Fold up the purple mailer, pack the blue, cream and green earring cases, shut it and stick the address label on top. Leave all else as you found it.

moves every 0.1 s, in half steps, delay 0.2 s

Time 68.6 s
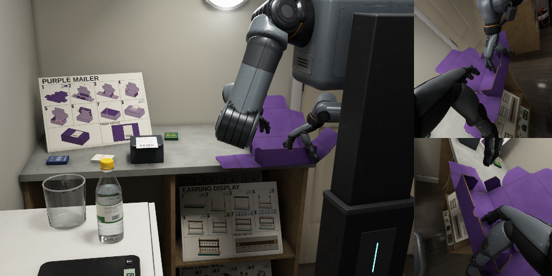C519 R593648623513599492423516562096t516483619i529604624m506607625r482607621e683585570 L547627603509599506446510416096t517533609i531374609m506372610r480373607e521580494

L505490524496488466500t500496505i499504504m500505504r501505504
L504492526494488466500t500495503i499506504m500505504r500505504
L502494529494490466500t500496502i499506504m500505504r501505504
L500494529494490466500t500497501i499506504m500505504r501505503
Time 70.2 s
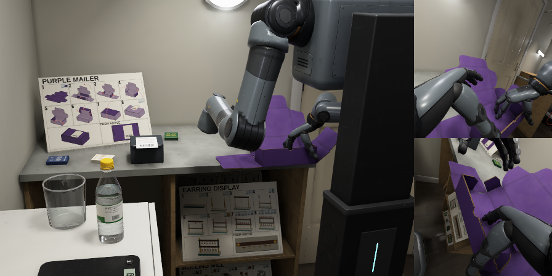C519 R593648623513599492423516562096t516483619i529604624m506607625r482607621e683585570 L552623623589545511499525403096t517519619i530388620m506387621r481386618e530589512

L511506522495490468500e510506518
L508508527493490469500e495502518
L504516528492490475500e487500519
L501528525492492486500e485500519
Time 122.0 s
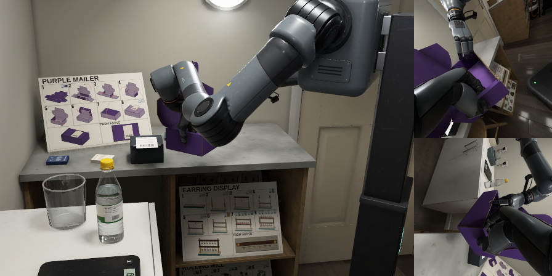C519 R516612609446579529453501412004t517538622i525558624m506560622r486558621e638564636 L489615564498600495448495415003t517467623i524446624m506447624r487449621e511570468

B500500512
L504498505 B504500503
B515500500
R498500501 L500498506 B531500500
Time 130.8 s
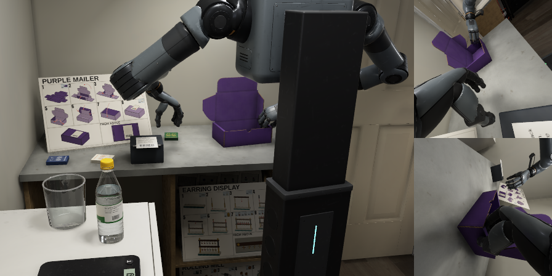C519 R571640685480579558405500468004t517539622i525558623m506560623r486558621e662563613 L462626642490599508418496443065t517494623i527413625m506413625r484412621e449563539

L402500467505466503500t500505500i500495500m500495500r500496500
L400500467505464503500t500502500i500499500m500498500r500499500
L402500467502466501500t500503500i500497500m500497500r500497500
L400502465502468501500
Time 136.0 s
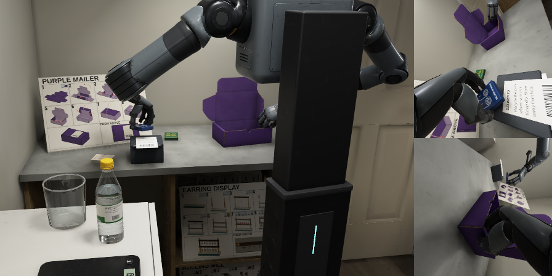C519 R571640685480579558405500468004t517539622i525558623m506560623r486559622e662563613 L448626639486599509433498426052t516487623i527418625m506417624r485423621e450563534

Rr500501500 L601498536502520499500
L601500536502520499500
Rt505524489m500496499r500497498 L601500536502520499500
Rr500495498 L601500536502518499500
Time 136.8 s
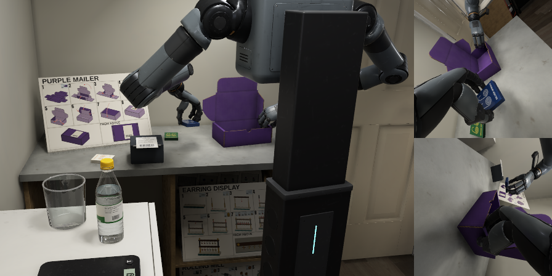C519 R571640685480579558405500468004t518539622i525558623m506560623r486558621e662563613 L492625655490598515415499448052t516487623i527418625m506417624r485423621e458573553

L601500536504512499500
L597500538506512498500
Rr499500500 L598502540508512498500
L595508545511510497500
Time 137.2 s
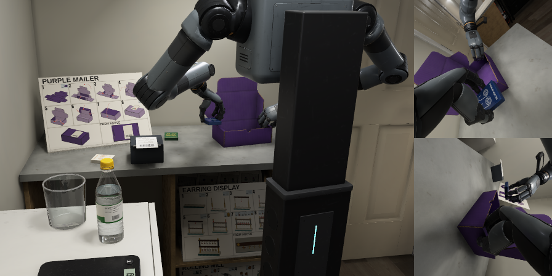C519 R571640685480579558405500468004t518539622i525558623m506560623r486558622e662563613 L515625663491598518410500457052t516487623i527418625m506417624r485423621e466576565

L590516548513508496500
L578528552511506497500
L562544554508504498500
L538562549499502498500
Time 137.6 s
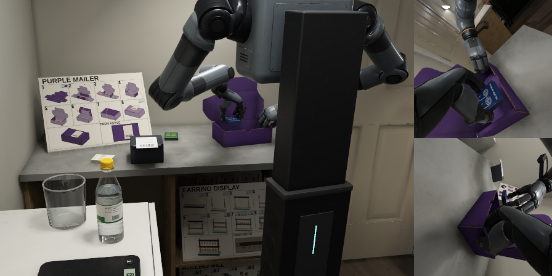C519 R571640685480579558405500468004t518539622i525558623m506560623r486559622e662563613 L535628673495596526407505463052t516487623i527418625m506417624r485423621e478579576

L518574538494502495500
L506572525493500496500
L500564515493498496500
L498546507
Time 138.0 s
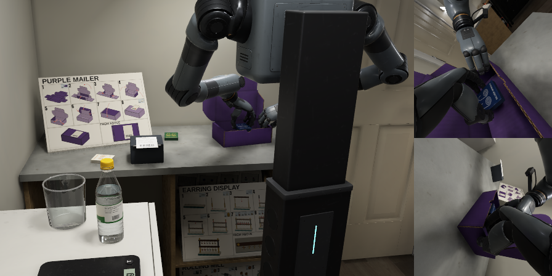C519 R571640685480579558405500468004t518539622i525558623m506560623r486559622e662563613 L543642682497597525406506465052t516487623i527418625m506417624r485423621e488577586

L496528501498500499500
L498512501
hold
hold
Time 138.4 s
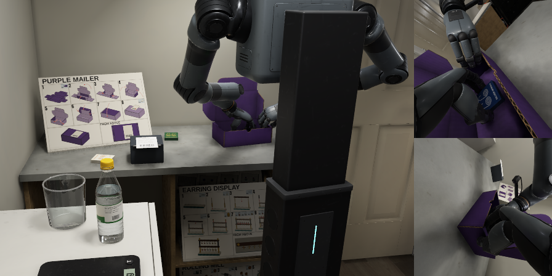C519 R571640685480579558405500468004t518539622i525558623m506560623r486559622e662563613 L543650684499598521407507465052t517487623i527418625m506417624r485423621e491576589

L501500502
hold
hold
hold
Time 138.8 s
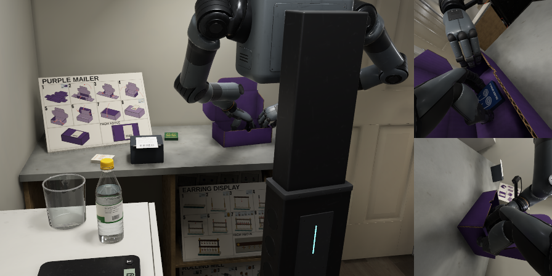C519 R571640685480579558405500468004t518539622i525558623m506560623r486559622e662563613 L544650684499598521407506464052t517487623i527418625m506417624r485423621e491576589

L498502501t501489499i499508499
Lt501496500i500503500m500502500
Lt500501500i500499500m500499500
Lt500501500i500499500r500499500
Lt500502500i500498500m500498500r500497500
Lt500502500i500498500m500497500r500496500
Lt500505500i500496500m500495500r499494500
Lt500508500i500496500m500495500r499491500
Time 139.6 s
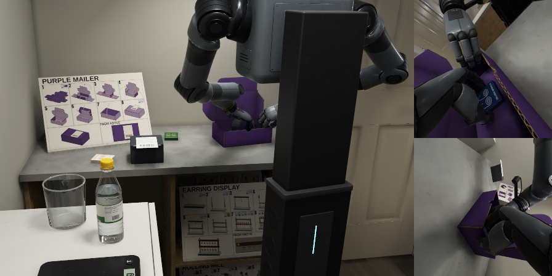C519 R571640685480579558405500468004t518539622i525558623m506560623r486559622e662563613 L543650684499598521407507464056t516489623i527416625m506415624r485421621e491576589

Lt501508500m500498500
Lt501507500i500499500
L500500500m500501500
L499490498
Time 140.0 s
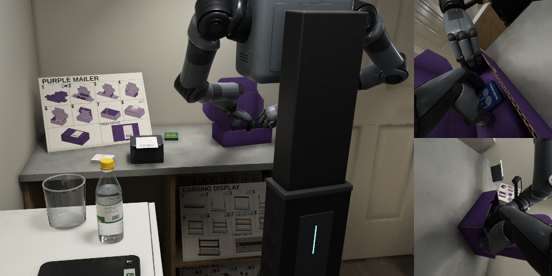C519 R571640685480579558405500468004t518539622i525558623m506560623r486559622e662563613 L543650684499598521407506464067t516495623i527412625m506411624r484413621e491576589

L497476497t501502500r500499500
L496450493504500501500t500499500
L496424487509500503500i500499500m500498500r500498500
Ri499481491m500494497r500501501 L483418472510500505500
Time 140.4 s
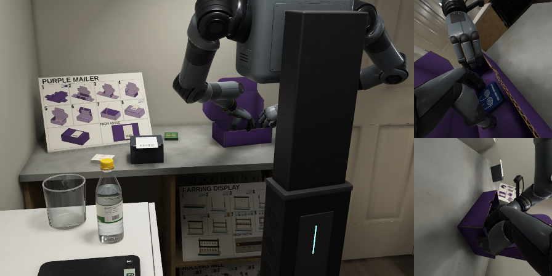C519 R571640685480579558405500468004t518539622i525558623m506560623r486559622e662563613 L543646683498598522407506464070t517498623i527412625m506412624r484412621e488577587

L468424455509500503500i500498500r500498500
L449448440m500499500
L432470433t500501500m500499500
Rt504523489i499483492m500496498r500498498 L418488435500500500500i500499500
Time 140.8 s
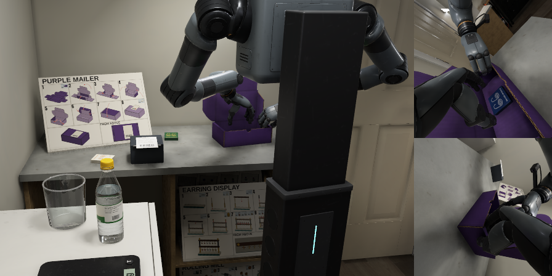C519 R571640685480579558405500468004t518539622i525558623m506559622r486560623e662563613 L538629676496596529407507465070t517497623i527410625m506410624r484410621e476578575

L411496439m500499500
Rt504524489i499482492m500495498r500499499 L407500447498496501500i500499500m500499500r500499500
Rr500498500 L402500452498492499500t500501500i500499500
L401502457498488499500i500499500m500499500r500498500
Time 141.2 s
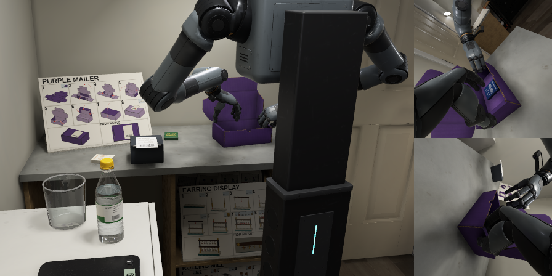C519 R571640685480579558405500468004t517539622i525558623m506560622r486559621e662563613 L520626662496595530407507465072t517498623i528409625m506409624r483409621e463575559

L402502459498482499500r500499500e471478431
Rt505524489r500499500 L402502459498478499500t500501500i500499500m500499500r500499500
Rr500501500 L402502459498476499500m500499500
L402500460498472499500t500501500i500498500m500499500r500499500
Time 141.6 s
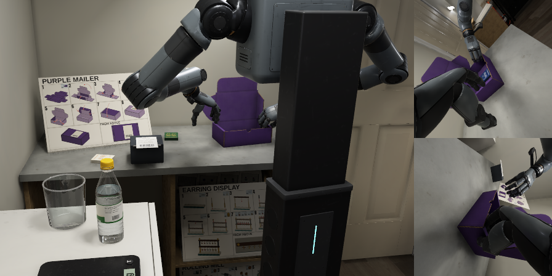C519 R571640685480579558405500468004t517539622i525558623m506560623r486558622e662563613 L498626652494596528411508454073t517498623i528409625m506408624r483408621e455570544

L402500460498470499500i500499500m500499500
Rr500498500 L401500461498470499500t500501500i500499500m500499500r500499500
L402502460498468499500
L401502461498468499500
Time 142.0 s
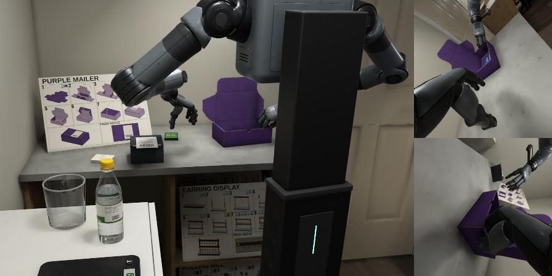C519 R571640685480579558405500468004t517539622i525558623m506560623r486559622e662563613 L476626644489596525423508436075t517499623i528407625m506407624r483407621e451563531

Rr500501500 L401502461498468499500e501482456
Rr500502500 L402500460498470499500
L404502460498470501500
Rr500499500 L405506462500472500500
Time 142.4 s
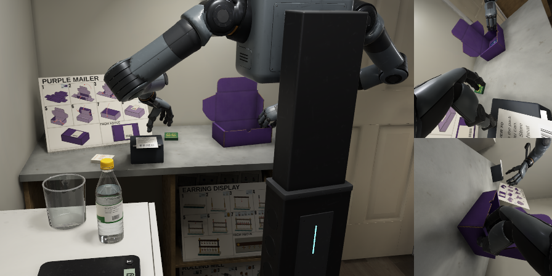C519 R571640685480579558405500468004t517539622i525558623m506560623r486559622e662563613 L454626635486597520441508420076t517500623i528407625m506407624r483407621e451559521

Rt504523489m500496498r501493497 L409512463499472498500
L410516464498472499500
Rt505524489m500495498r500499500 L412522466498472499500
L414528465498472499500
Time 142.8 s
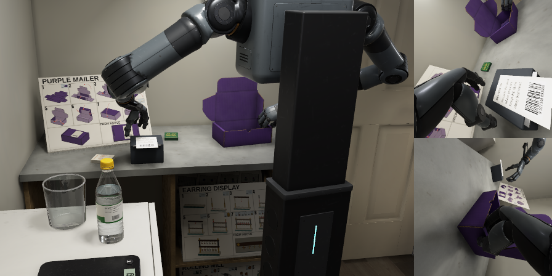C519 R571640685480579558405500468004t517539622i525558623m506560623r486558621e662563613 L434628626483597516460508409076t517500623i528407625m506407624r483407621e451556516

L419530466498472499500
L433524470498476501500
Rr500501500 L448518480498482501500
L472510490500490500500
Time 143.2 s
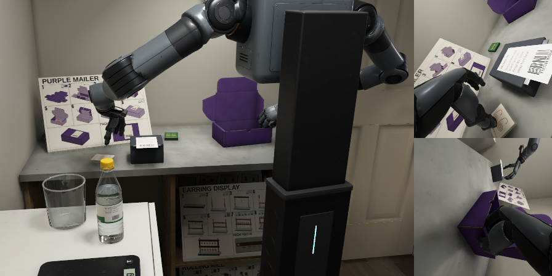C519 R571640685480579558405500468004t518539622i525558623m506560623r486558622e662563613 L415634619482598510480506402076t517500623i528407625m506407624r483407621e452557516

L491504497
Rr500499500
hold
hold
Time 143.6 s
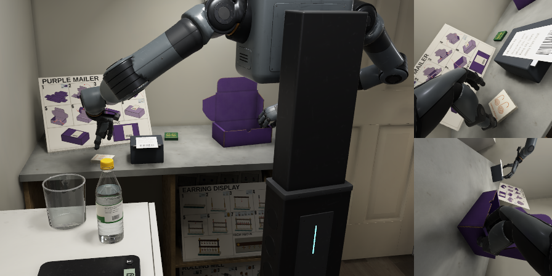C519 R571640685480579558405500468004t518539622i525558623m506560623r486559622e662563613 L410636616481598509486506401076t517500623i528407625m506407624r483407621e452557516

L500516500
L496534501
L494552500500498500500
L494564500t500497500i500501500m500502500r500501500
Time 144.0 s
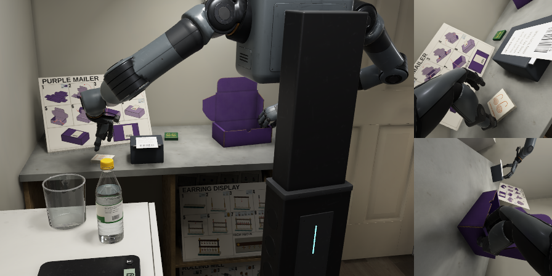C519 R571640685480579558405500468004t518539622i525558623m506560623r486559622e662563613 L409639616481598509486506401076t517500623i528407625m506407624r483407621e453559517

Rm500494497r500501500 L498556499t500492500i499507500m500507500r501507500
L500534500t500487500i499512500m500512500r501512500
L500516500t500487500i499512500m500512500r501512500
Rr500498500 Lt500498500i500501500m500501500r500505500
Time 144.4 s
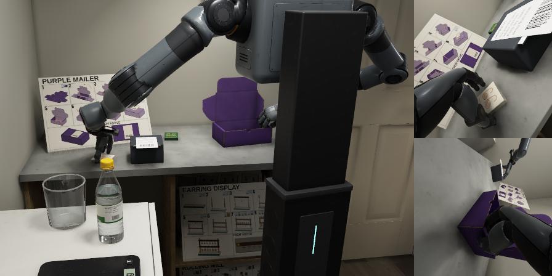C519 R571640685480579558405500468004t518539622i525558623m506560622r486560622e662563613 L409650616481598509487506401064t517493623i527413625m506413624r484413621e454564522

Rt504523489m500496498r500494498 Lt501494500i500501500m500499500r500504500
Rt505524489m500495498r500497499 Lt501489500i500503500m500501500
Rr500501500 Lt501486499i499507499m500504499
L499492502
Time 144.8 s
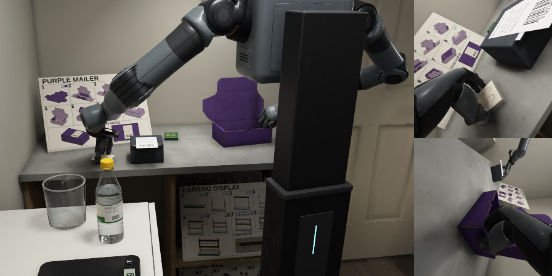C519 R571640685480579558405500468004t517539622i525558623m506560622r486558622e662563613 L409651616481598509487506401056t516488623i527417625m506416625r484420621e454564522

L499476502t502487498i499508499m500505499r500502500
Rr500498499 L506452507500502500500i499509500m500506500r500503500
L517432509500508500500
L537424520500514500500
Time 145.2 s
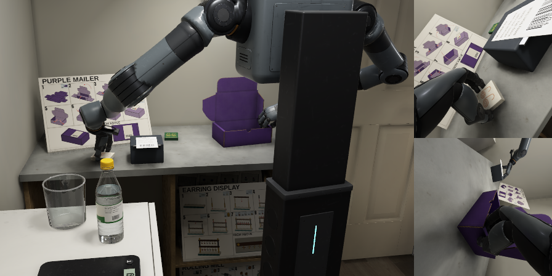C519 R571640685480579558405500468004t518539622i525558623m506560622r486559622e662563613 L409646616481598509486506401052t516486623i527417624m506417624r485422621e453562520

L559428528500522500500
L575444534500526500500
L584460537500528500500
L589476540500528500500t501487499
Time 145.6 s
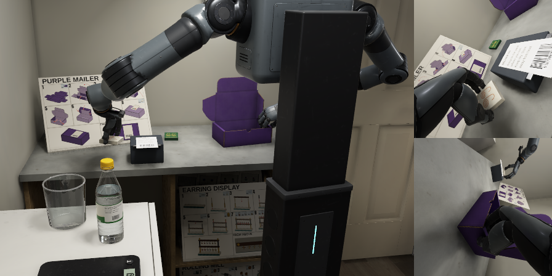C519 R571640685480579558405500468004t518539622i525558623m506560622r486559621e662563613 L421630622482598512472506404052t517487623i527418625m506418625r485424621e451555516

L592488541500528500500
L594494543502526499500
L594494543502524499500
L596494542502524499500e507528529
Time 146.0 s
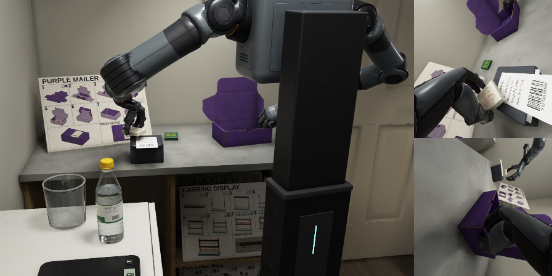C519 R571640685480579558405500468004t518539622i525558623m506560622r486559621e662563613 L441627631484597516452506412052t516487623i527418625m506418625r485424621e450556520

L594496541502524501500
L594496541502524501500
L594496543502522501500
L594498543502522499500
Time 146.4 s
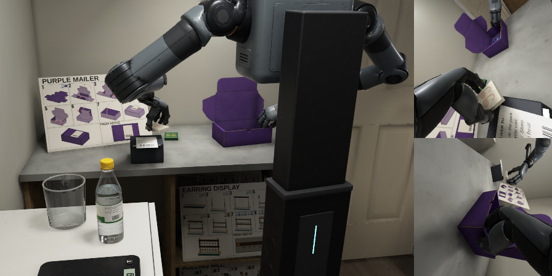C519 R571640685480579558405500468004t518539622i525558623m506560622r486559621e662563613 L462626640486597520437507423052t516487623i527418625m506418625r485424621e451562527

L594498543502522499500
L592498541502520501500
L594498543502520501500
L592498543502520501500
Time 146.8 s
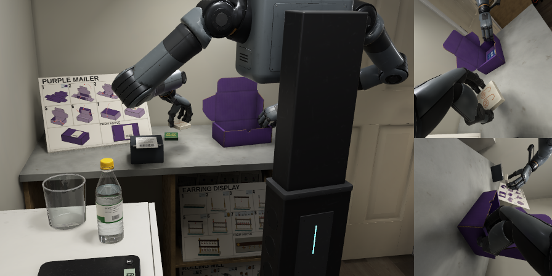C519 R571640685480579558405500468004t518539622i525558623m506560622r486559621e662563613 L483625649489597523425507434052t516487623i527418625m506418625r485424621e454568537

L592498543502520501500
L592498543502520499500e532528564
L595498545502518499500e537526566
Rm500494497r500499500 L593500545502516501500e537518568
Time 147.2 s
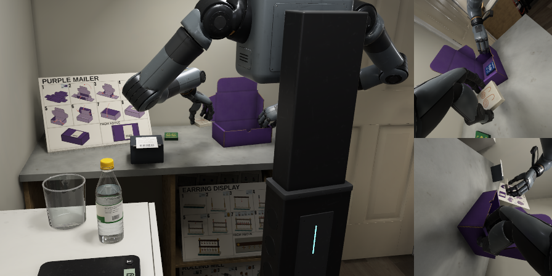C519 R571640685480579558405500468004t518539622i525558623m506560622r486559621e662563613 L504625658492596526416508446052t516487623i527418625m506418625r485424621e460574551

L591502546502516501500e540512569
L591504546502516501500e542510571
L591508546502516501500e546508570
Rr500500501 L584516550501514502500e550504570
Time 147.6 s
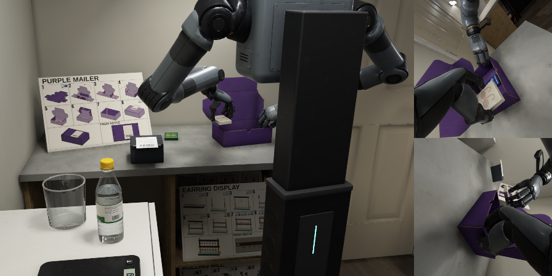C519 R571640685480579558405500468004t518539622i525558623m506560622r486559622e662563613 L525625668494596528410507457052t516487623i527418625m506418625r485424621e469578566

L574526553500510500500
L553544551498506499500
Rr500503501 L530562545493502496500
L512566534492500494500
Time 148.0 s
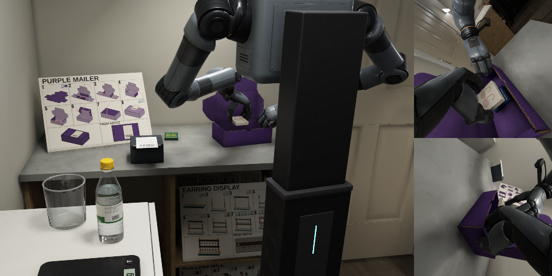C519 R571640685480579558405500468004t518539622i525558623m506560622r486559623e662563613 L541632679496596528407506465052t516487623i527418625m506418625r485424621e480577581

L502560520493500496500
Rt504523489i499483492m500496498r500497498 L498544509
L499528502498498499500
Rr500495498 L498514501
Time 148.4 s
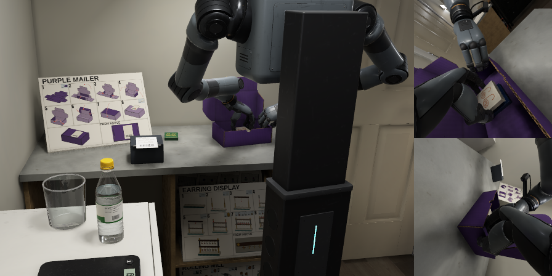C519 R571640685480579558405500468004t518539622i525558623m506560622r486561623e662563613 L543644684498598522407506465052t516487623i527418625m506418625r485424621e488576588

Rt505524489i499482492m500494498r500498499
hold
hold
L500504500
L500506500t500490499i500506499m500504499
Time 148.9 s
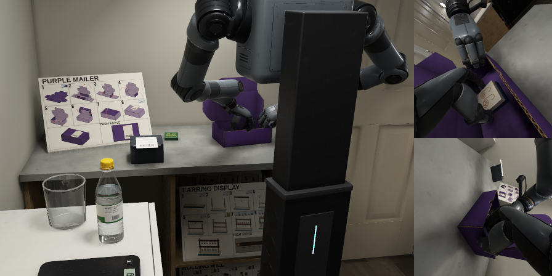C519 R571640685480579558405500468004t517539622i525558623m506560623r486559621e662563613 L543646684498598522407506464052t516487623i527418625m506418625r485424621e489576589

Lt500497500i500502500m500501500
Lt500501500i500499500m500499500r500499500
Li500498500m500498500r500498500
Lt500501500i500498500m500498500r500497500
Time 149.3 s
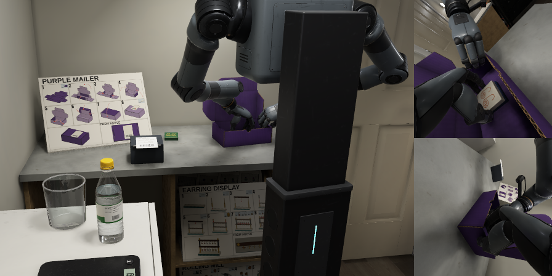C519 R571640685480579558405500468004t518539622i525558623m506560623r486559621e662563613 L543647684498598522407507464056t516489623i527417625m506416625r485423621e489576589

Lt500502500i500498500m500497500r500497500
Lt501507500i500495500m500495500r499493500
Lt501506500m500496500r499491500
Lt501504500i500498500m500499500
hold
L500498500
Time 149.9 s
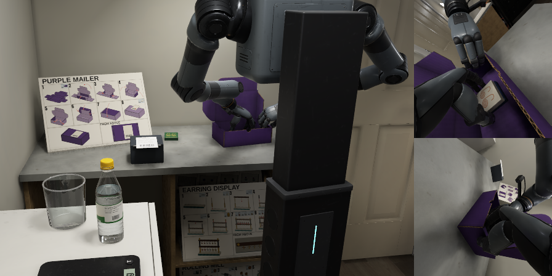C519 R571640685480579558405500468004t518539622i525558623m506560623r486559621e662563613 L543647684498598521407506464066t517494623i527412625m506412625r484414621e489576589

L500484500
L499466496t500502500i500498500m500498500r500498500
L497442489507502502500
L492428480512502505500m500497500r500498500
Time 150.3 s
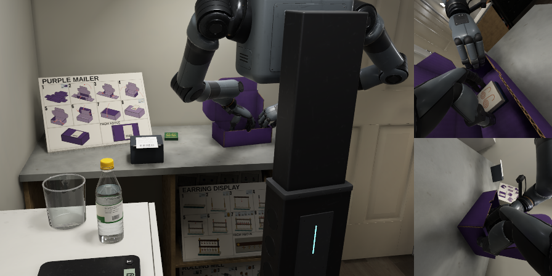C519 R571640685480579558405500468004t518539622i525558623m506560623r486559621e662563613 L543644684498598522407506464066t517495623i527412625m506412625r484412621e487576588

Rm500494497r500500501 L473434460509500503500t500503500i500497500m500496500r500497500
L454448443507500502500i500498500m500497500
L436468434t500503500i500497500m500497500r500497500
Rr500502501 L425482433t500502500i500498500r500498500
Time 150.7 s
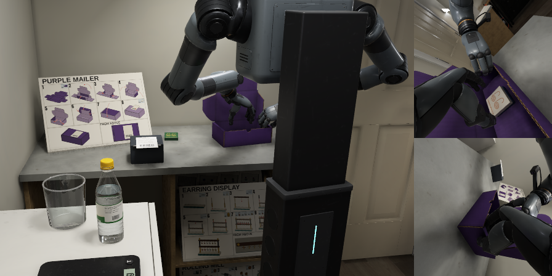C519 R571640685480579558405500468004t518539622i525558623m506560622r486559622e662563613 L539630677496596528407507465072t517497623i528409625m506409625r483409621e476577577

L418492441500498500500t500503500i500497500m500497500r500497500
L411498454498494501500
Rt504523489m500496498r500497498 L407500468498484499500t500504500i500496500m500496500r500496500
L409500482498474499500m500498500
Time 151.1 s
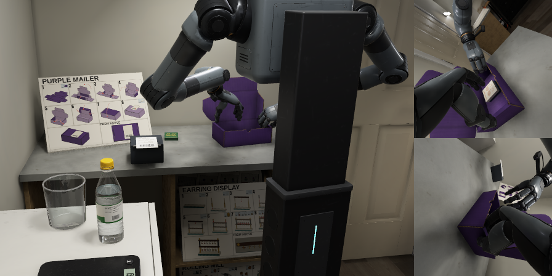C519 R571640685480579558405500468004t518539622i525558623m506560622r486561623e662563613 L522626664495595530407507464078t517500623i528406625m506406625r483406621e463575562

L418502491498468499500t500503500i500497500m500497500r500497500e492500454
Rt505524489m500494497r500499500 L429502499498466499500t500502500i500498500r500497500
L440500503498464499500t500502500i500498500m500497500
L445500506499464498500t500502500i500498500r500498500
